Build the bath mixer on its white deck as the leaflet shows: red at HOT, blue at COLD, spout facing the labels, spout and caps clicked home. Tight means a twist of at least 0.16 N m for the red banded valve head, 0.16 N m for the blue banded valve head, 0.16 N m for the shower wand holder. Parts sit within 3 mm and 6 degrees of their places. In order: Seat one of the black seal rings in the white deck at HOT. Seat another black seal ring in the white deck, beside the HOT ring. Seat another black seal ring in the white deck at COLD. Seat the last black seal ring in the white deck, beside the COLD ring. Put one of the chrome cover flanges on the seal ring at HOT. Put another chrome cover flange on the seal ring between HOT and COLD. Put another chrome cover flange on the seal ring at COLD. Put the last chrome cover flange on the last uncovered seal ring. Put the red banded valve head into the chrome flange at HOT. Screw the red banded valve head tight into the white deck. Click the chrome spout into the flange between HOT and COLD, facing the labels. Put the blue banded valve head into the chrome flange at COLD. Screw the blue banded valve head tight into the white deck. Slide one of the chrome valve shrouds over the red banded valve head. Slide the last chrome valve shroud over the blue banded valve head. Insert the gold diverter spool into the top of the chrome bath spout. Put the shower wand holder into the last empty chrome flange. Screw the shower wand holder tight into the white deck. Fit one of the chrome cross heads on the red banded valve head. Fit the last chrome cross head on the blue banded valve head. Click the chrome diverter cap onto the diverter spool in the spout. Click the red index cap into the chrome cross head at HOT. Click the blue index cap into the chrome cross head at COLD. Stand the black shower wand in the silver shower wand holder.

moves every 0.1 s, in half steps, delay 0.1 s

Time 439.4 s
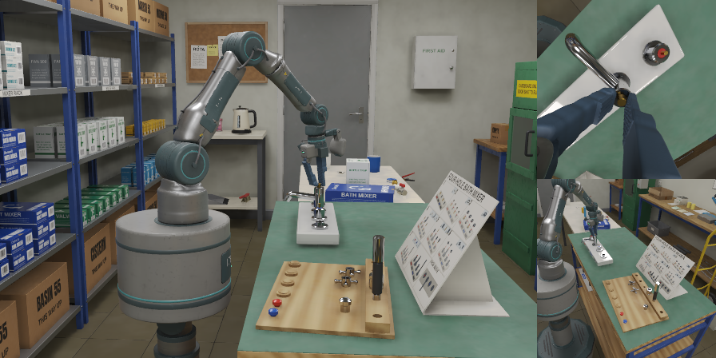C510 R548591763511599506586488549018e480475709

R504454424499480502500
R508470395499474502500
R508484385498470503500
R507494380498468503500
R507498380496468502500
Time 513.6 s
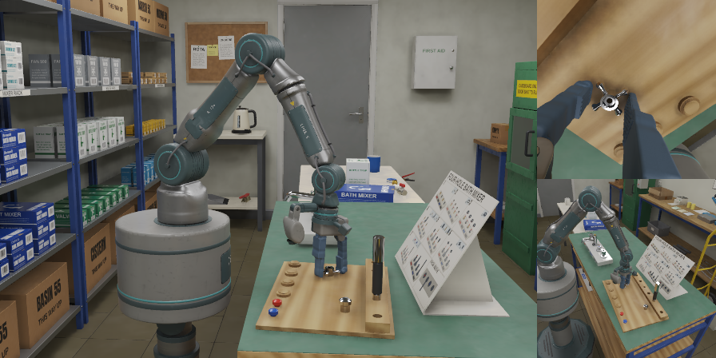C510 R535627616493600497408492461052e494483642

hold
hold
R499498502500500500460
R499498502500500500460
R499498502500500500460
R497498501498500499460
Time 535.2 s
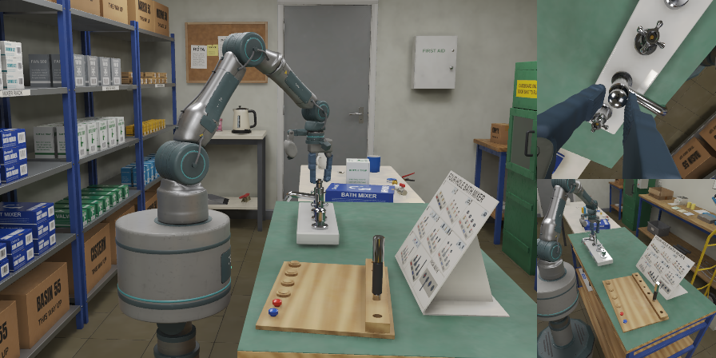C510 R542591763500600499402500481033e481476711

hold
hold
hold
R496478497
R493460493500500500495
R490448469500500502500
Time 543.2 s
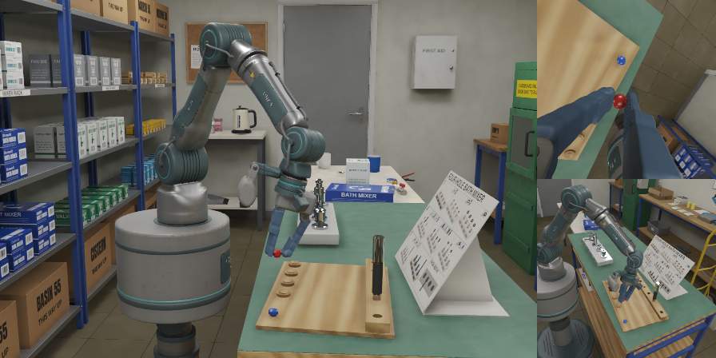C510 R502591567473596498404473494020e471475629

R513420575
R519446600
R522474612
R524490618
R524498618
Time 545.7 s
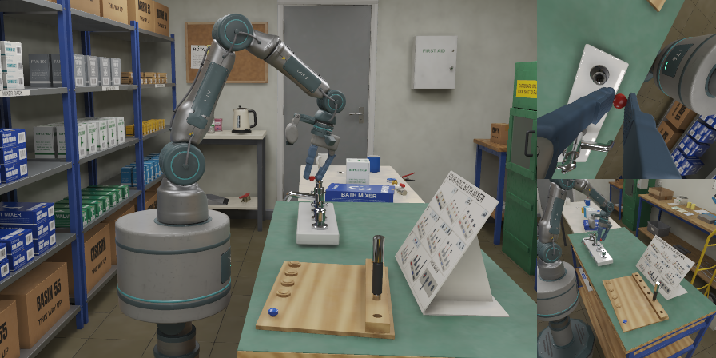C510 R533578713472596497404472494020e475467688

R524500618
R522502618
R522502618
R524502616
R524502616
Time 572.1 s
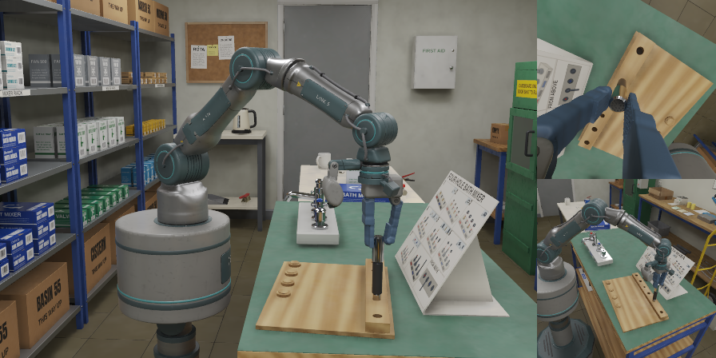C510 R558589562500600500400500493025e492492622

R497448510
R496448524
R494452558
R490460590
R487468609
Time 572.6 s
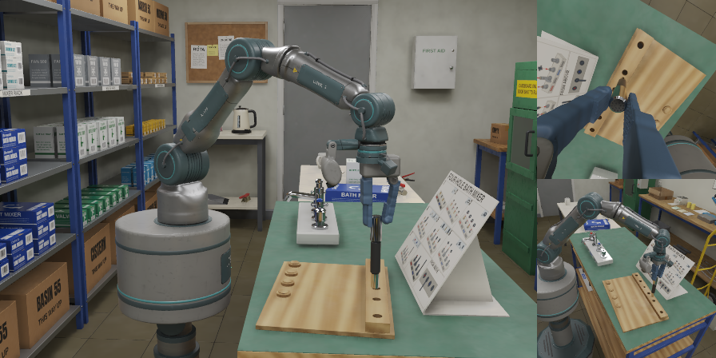C510 R557578573501600499400501493025e487483631

R485474613
R487480613
R487482613
R487482615
R487482615
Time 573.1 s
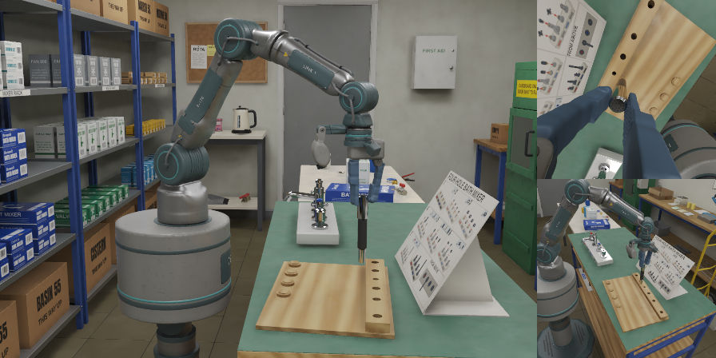C510 R554573602501600499400501493025e479471648

R487482615
R487482613
R487482613
R489482616504500500500
R489482616
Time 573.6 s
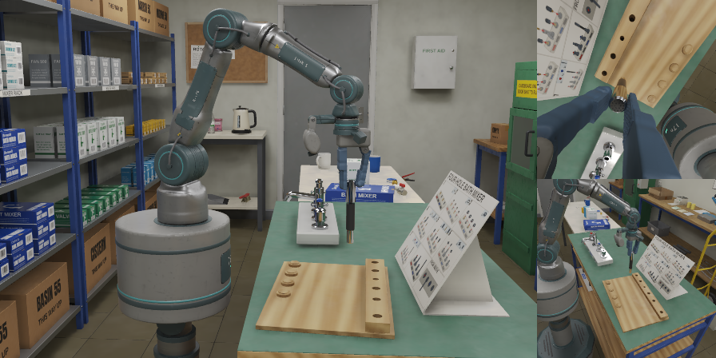C510 R551570632501600499400501494025e470464661

R487482615
R487482615
R487482615
R489484616
R489484616
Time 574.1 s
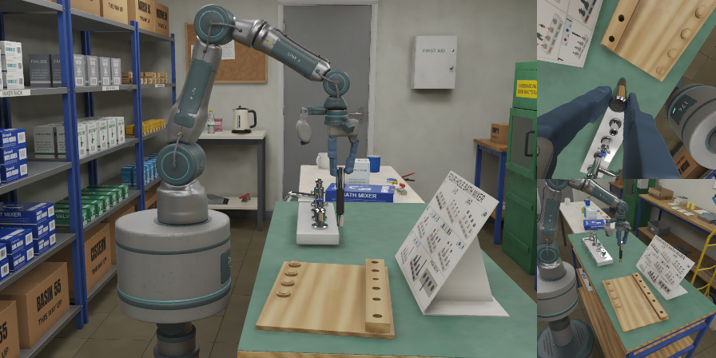C510 R547566661501600499400501494025e462461671

R487482613
R487482613
R487482613
R489484614
R487484611
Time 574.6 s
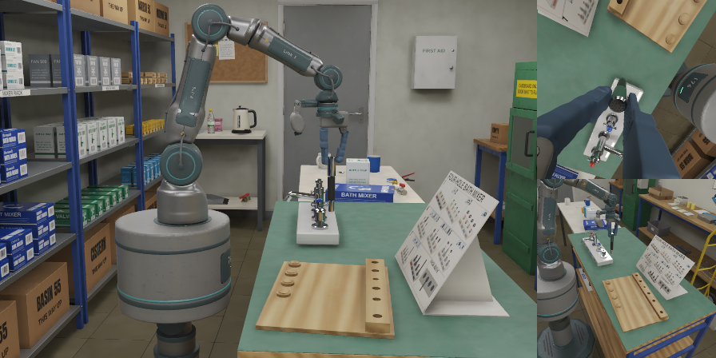C510 R544562691501600499400501494025e458460677

R488484601
R491486578
R495490552
R498494524
hold
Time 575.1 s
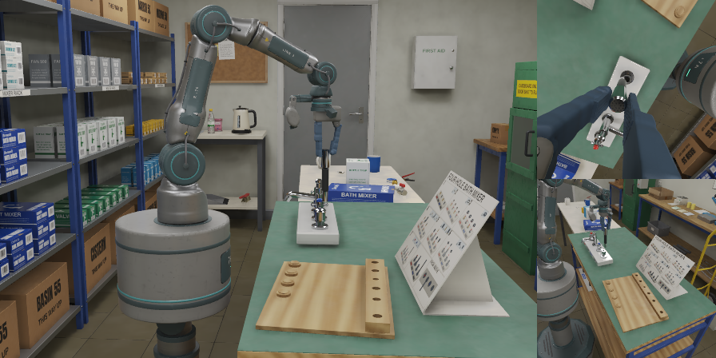C510 R542560709501600500400501494025e458461681

hold
hold
R498498500
hold
R498498498
hold
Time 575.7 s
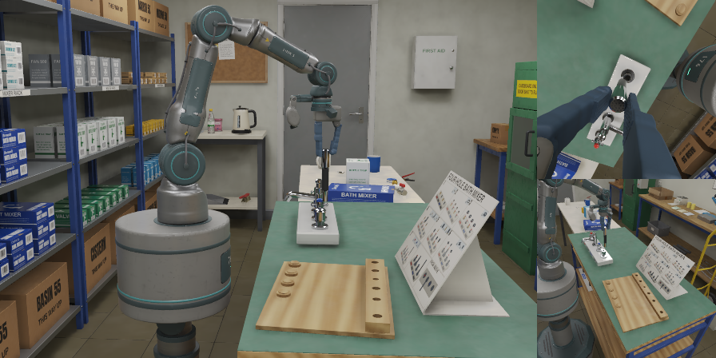C510 R542560709501600500400501494025e459461681

hold
hold
R482516495
R470532494500500502500
R474534494
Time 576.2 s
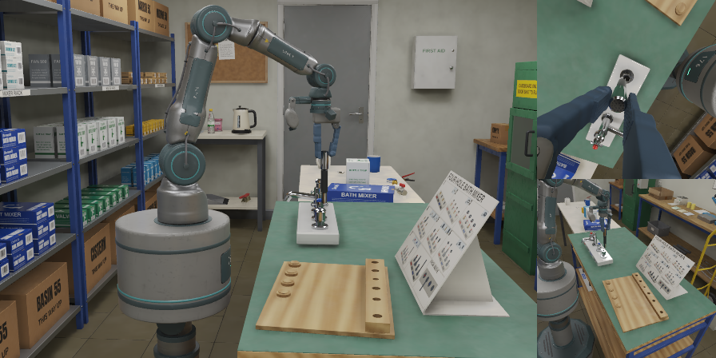C510 R540564708500600500400500494025e458461681

R488526497
R496522498
R498522500
R498524500
R496526498
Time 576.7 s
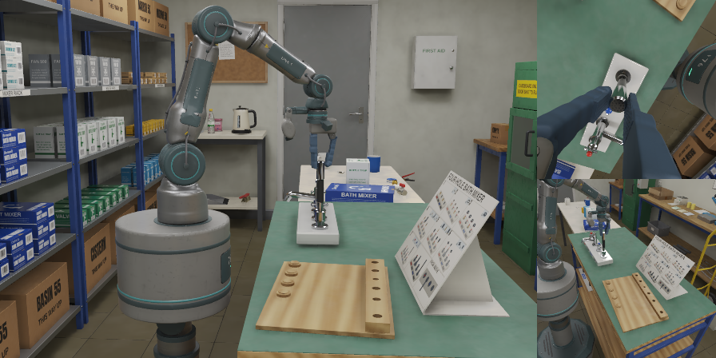C510 R539571708500600500400500494025e460461682

R496522498
R496514498
R498506498
hold
hold
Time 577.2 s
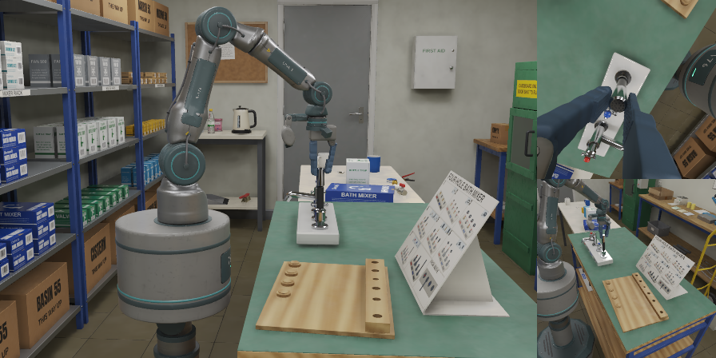C510 R539575708500600500400500494025e462462682

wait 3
R496496498
hold
hold
R496498498500500500510
R496498498500500500507
hold
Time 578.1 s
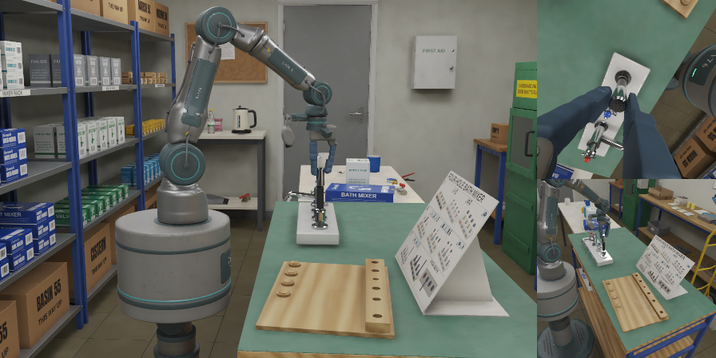C510 R538575708500600500400500494026e461461682

R498496498
hold
hold
hold
hold
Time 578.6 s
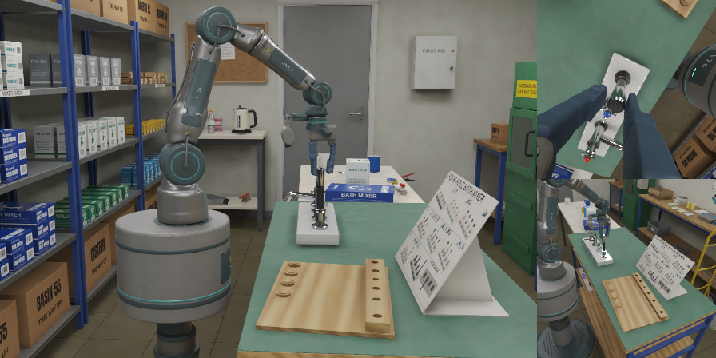C510 R538575707500600500400500494032e461461682

hold
R496482500
R496464500
R498444506
R503430516
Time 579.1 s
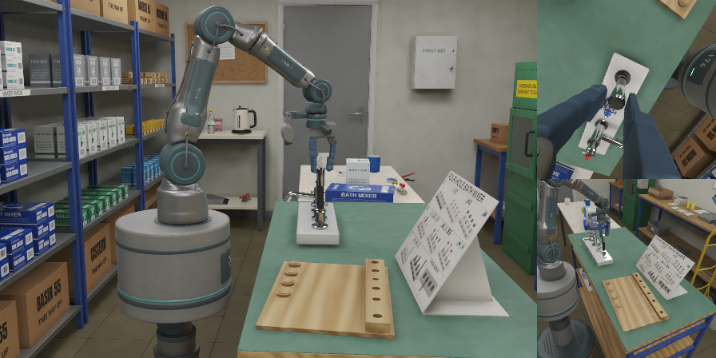C510 R538570708500600500400500494032e458461681

R508424539
R514424559
R516430569
R516438565
R511454549
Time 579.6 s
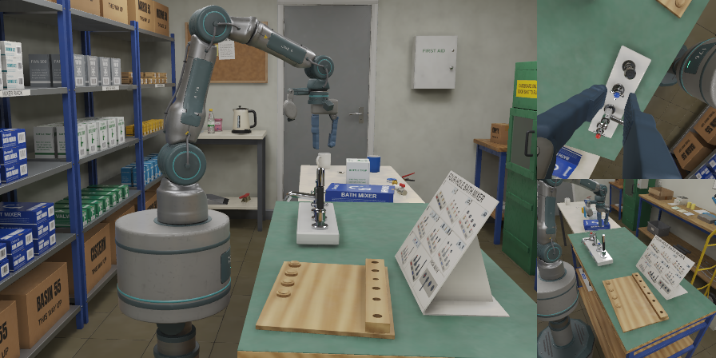C510 R541552720500600500400500494032e459461684

R506468530
R501484514
hold
R498498500
hold
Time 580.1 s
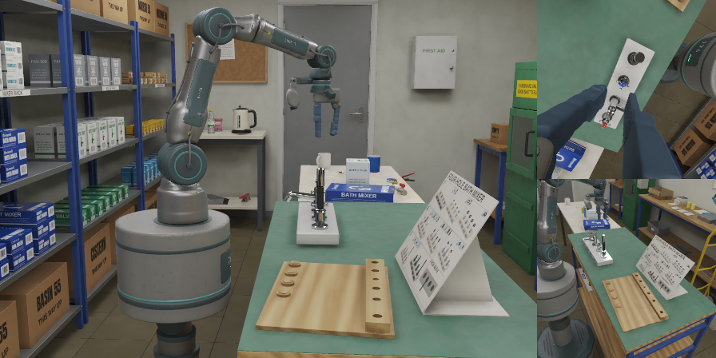C510 R543546726500600500400500494032e460462686

hold
hold
hold
hold
hold
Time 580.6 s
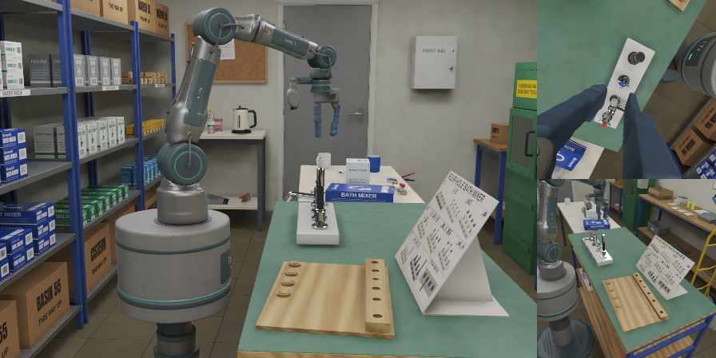C510 R543546727500600500400500494032e460462686

hold
hold
hold
hold
hold
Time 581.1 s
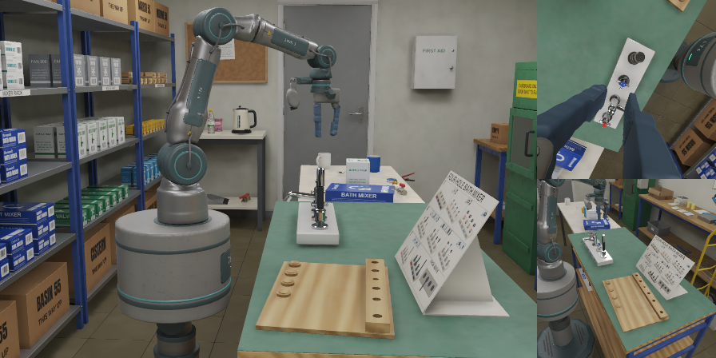C510 R543546727500600500400500494032e460462686

done
